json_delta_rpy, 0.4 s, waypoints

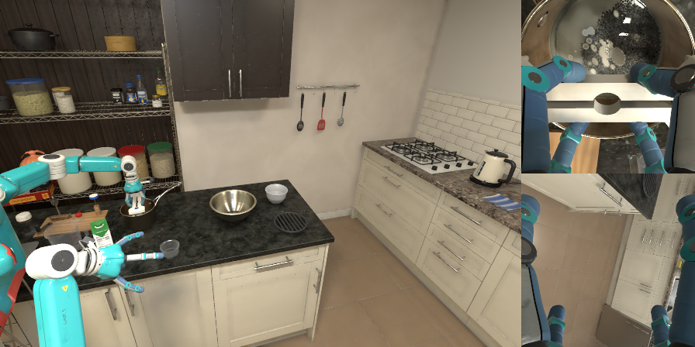R 462 -119 343, 69 38 -61, 70 -55 45, 126, tips 0 -73 123, 72 0 123, 0 72 123, -72 0 123. L 461 574 131, 0 -1 -100, 66 -75 1, 52, tips 0 33 122, 33 0 122, 0 -33 122, -33 0 122. Base. Camera 509 -753 886, 40 80 -44, 90 -44 1

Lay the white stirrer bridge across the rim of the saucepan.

{"right": {"position": {"x": 0.0, "y": -0.1, "z": 0.0}}, "left": {"position": {"x": -0.2, "y": -0.3, "z": -9.7}, "rotation": {"roll": 0.0, "pitch": 0.1, "yaw": 0.0}, "grip": 0.29, "thumb": {"thumb_x": 0.0, "thumb_y": -29.4, "thumb_z": -14.3}, "index": {"index_x": -40.4, "index_y": 0.0, "index_z": -22.5}, "middle": {"middle_x": 0.0, "middle_y": 40.6, "middle_z": -23.2}, "ring": {"ring_x": 40.6, "ring_y": 0.0, "ring_z": -23.6}}, "base": {"forward": -0.2, "left": 0.0, "turn_left": 0.0}}
